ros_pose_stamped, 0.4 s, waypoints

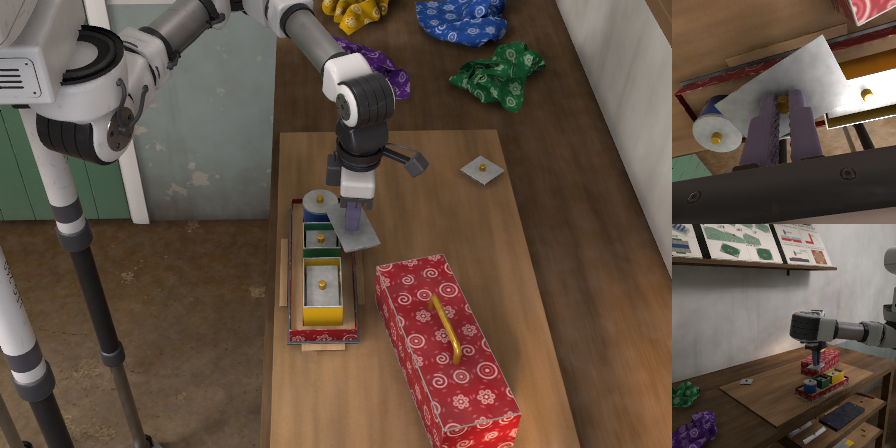R 602 13 128, -6 3 -100, -5 -100 -2, 10. Base. Camera 553 -949 1037, 2 72 -69, 100 -2 0
pose: {position: {x: 0.6021, y: 0.0129, z: 0.1283}, orientation: {x: -0.999, y: 0.024, z: 0.031, w: 0.012}}
gripper: {position: 0.0101}
base: {forward: 0.0000, left: 0.0000, turn_left: 0.000}

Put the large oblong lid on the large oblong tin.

pose: {position: {x: 0.5586, y: -0.0614, z: 0.1150}, orientation: {x: -0.986, y: 0.163, z: 0.044, w: 0.007}}
gripper: {position: 0.0000}
base: {forward: -0.0003, left: 0.0004, turn_left: 0.000}
